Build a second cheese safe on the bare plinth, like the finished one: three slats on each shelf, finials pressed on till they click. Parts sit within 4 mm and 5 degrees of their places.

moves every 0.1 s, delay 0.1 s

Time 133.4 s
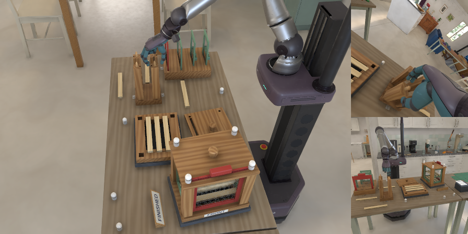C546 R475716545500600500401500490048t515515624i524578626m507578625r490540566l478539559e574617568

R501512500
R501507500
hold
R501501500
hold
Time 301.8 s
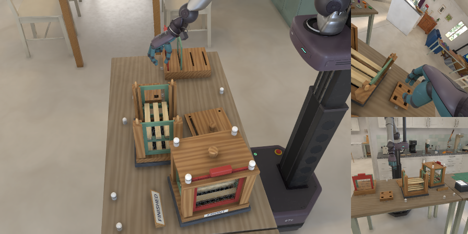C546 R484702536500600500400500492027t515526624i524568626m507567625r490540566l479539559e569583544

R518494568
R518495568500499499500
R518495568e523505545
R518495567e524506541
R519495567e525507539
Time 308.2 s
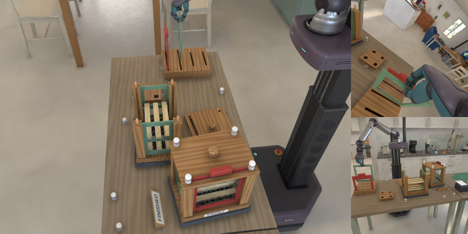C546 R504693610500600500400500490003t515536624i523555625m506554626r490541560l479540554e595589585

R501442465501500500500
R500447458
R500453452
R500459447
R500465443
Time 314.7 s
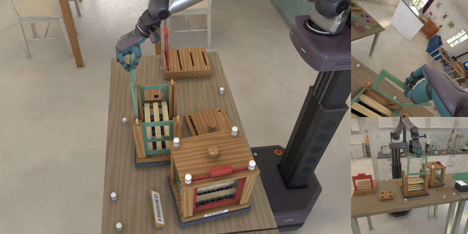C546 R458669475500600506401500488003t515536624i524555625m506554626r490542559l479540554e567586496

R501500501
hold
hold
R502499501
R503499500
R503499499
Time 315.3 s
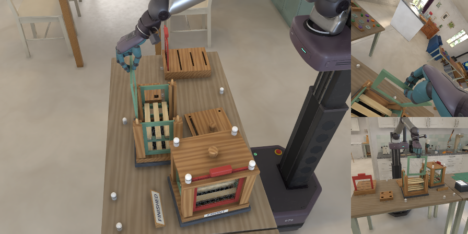C546 R458669475499600506401500488003t515536624i524555625m506554626r490542559l479540554e567586496

R502500499
R501502500
R501504500
R501505501
R502506501
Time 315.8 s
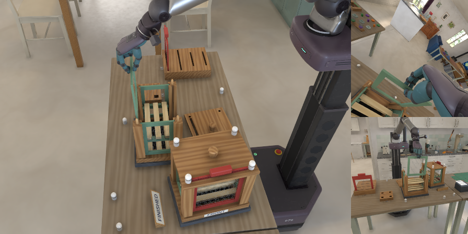C546 R458670474499600506401500488003t515536624i524555625m506554626r490542559l479540554e567587495

hold
R502502501
hold
hold
hold
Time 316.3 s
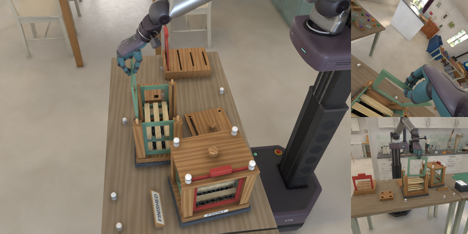C546 R459672474499600506401500488003t515536624i524555625m506554626r490542559l479540554e567587495

R502507505498500501500
R503516508496500501500
R503528510495501501500
R503536509496501501500
R502545506497500501500
R502551503
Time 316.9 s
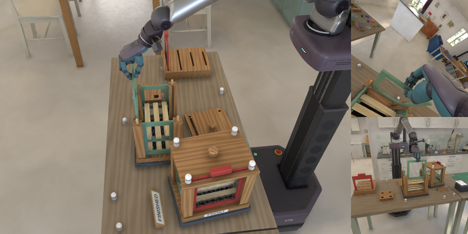C546 R459682477498600501401498489003t515536624i524555625m506554626r490542559l479540554e564591498

R501554502
R501554501
R502551501
R502547502
R502536502
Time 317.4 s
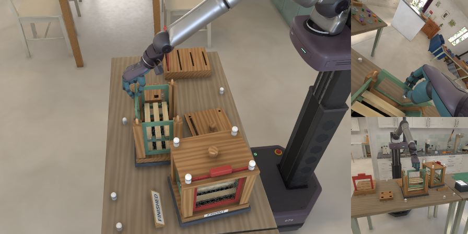C546 R459706477498600500401498488003t515536624i524555625m506554626r490542559l479540554e558604497

R501526502
R501516501
R501511501
R501506501
hold
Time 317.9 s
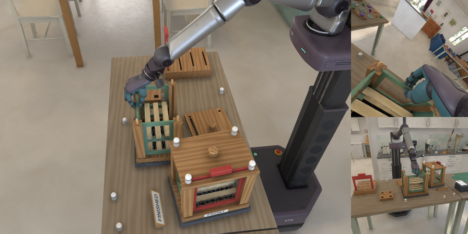C546 R459716477498600500401498488003t515536624i524555625m506554626r490542559l479540554e557611496

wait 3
Rt500505499i500499500
R502499501t500502500m500499500
R502498501t500499500i500501500m500501500
R502496501t500497500i500503500m500503500
R501489502t500495500i500505500m500505500
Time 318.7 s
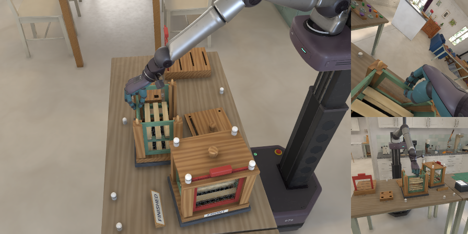C546 R459716477498600500401498488006t515534625i524556626m506556626r490542559l479540554e557611496

R502480502500501500500t500484499i499516499m500519499r500499503l500500502
R509470503500505500500t500484500i499516500m500519500r500498503l500499504
R517465504500511500500i500515500r500498504l500499504
R526472505500516500500m500506500r500499503
R531483507500520500500l500500502
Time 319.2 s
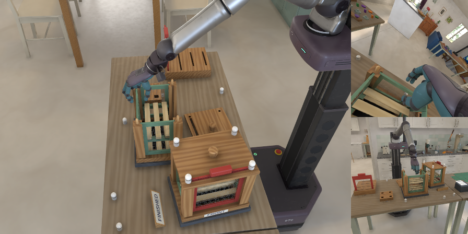C546 R464705478498600500400498499043t515518624i524575626m506576626r490540563l478539558e563600490

R534496508500522499500i500501500r500500502
R534503509500523499500
R535509509500523500500
R535512509500523500500r500500501
R535514508500523500500
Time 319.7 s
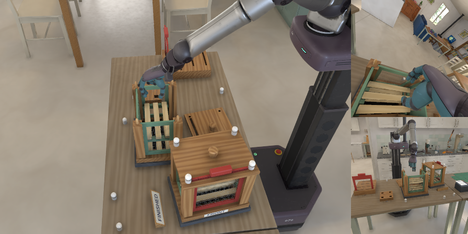C546 R479707481498600500405498532045t515517625i524576626m506577625r490540565l478539559e575599470

R535515508500523500500
R535515509500523500500
R535515509500523500500
R535515509500522499500
R535516508500522499500
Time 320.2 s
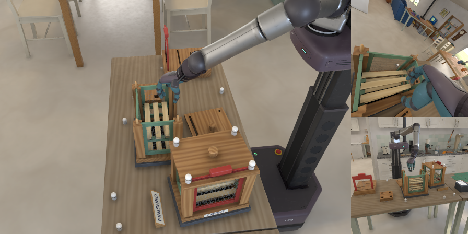C546 R494714484498600500422499563045t515517625i524576626m506577625r490540566l478539559e586607455

R534516508500523500500
R535517508500523500500
R535516509500523500500
R535515509500522499500
R535516508500523499500e515520488
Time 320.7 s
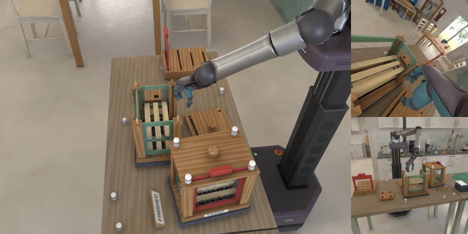C546 R509721487499600500448499585045t515517625i524576626m506577625r490540566l478539559e595616447

R535516508500523499500e515519489
R535517508500523499500
R535517508500522499500
R535519508500522500500
R535522509500522500500
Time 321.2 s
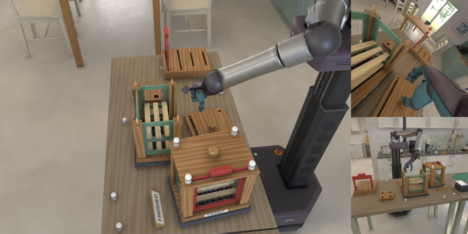C546 R524729490499600500480500598045t515517625i524576626m506577625r490540566l478539559e600623443

R535527509500523500500
R534533508500522499500
R530540507500520499500
R525545506499516499500
R517541505499511500500
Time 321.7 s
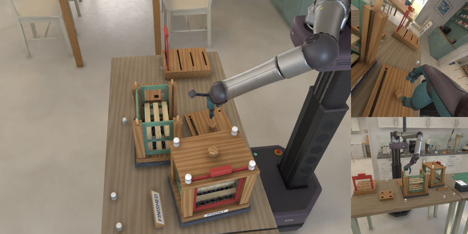C546 R538744492500600501512499599045t515517625i524576626m506577625r490540566l478539559e600634443

R509533503
R504521502500502500500
R502513501
R501507501
hold
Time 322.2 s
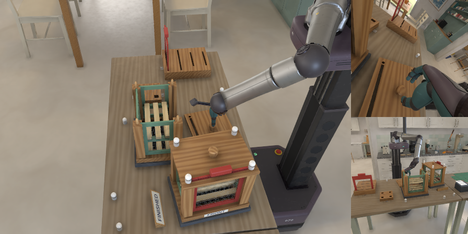C546 R540754493500600500517500599045t515517625i524576626m506577625r490540566l478539559e598641444

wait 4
R500500501
hold
hold
hold
R500509501
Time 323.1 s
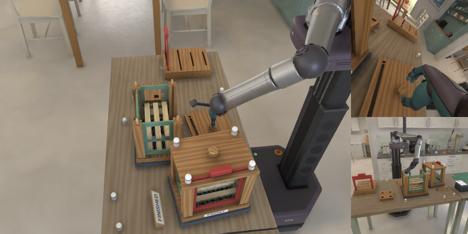C546 R539755493500600500517500599045t515517625i524576626m506577625r490540566l478539559e598641444

R499518501
R499525501
R500525501
R501519501
R501513501
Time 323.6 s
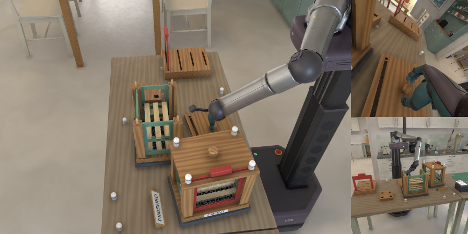C546 R539764493500600500516499599045t515517625i524576626m506577625r490540566l478539559e596649446

R501507501
R501504501499500500500
hold
hold
hold
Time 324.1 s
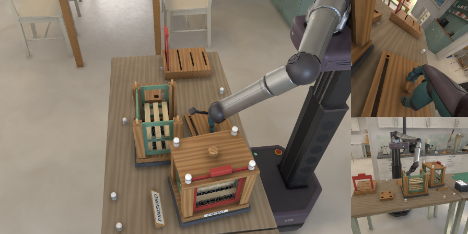C546 R539766493500600500516500599045t515517625i524576626m506577625r490540566l478539559e595650447

R501488501e505494496
R501476501
R500461500
R501456501
R501470500
R502490501
